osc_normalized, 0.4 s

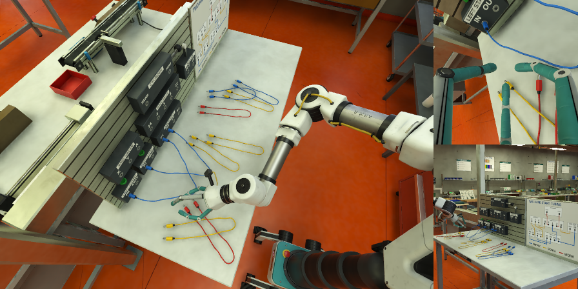R 651 -10 101, 75 27 -60, -56 -23 -80, 37, tips 0 -25 200, 21 13 200, -22 13 200. Base. Camera 471 135 899, 14 -47 -87, -95 -32 2

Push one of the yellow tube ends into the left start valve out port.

[-0.081, 0.201, -0.234, -0.019, 0.100, 0.083, 0.58, 0.000, 0.000, 0.000, 0.000, 0.000, 0.000, 0.000, 0.000, 0.000, 0.000, 0.000, 0.000]
